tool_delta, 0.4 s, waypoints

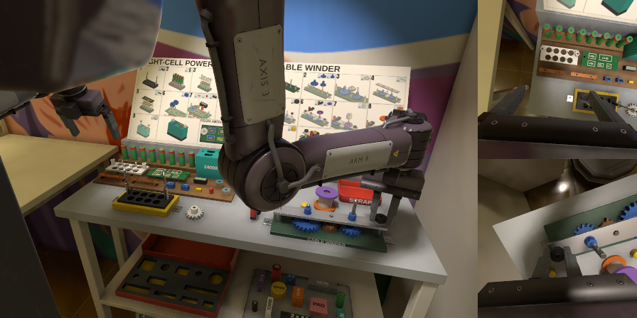R 320 394 531, 0 100 0, -89 0 46, 22. L -380 273 729, 7 94 34, 98 0 -19, 110. Base. Camera 457, 0 43 90, 100 -1 0

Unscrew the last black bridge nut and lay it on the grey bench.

R499499501500499397478 L500500500
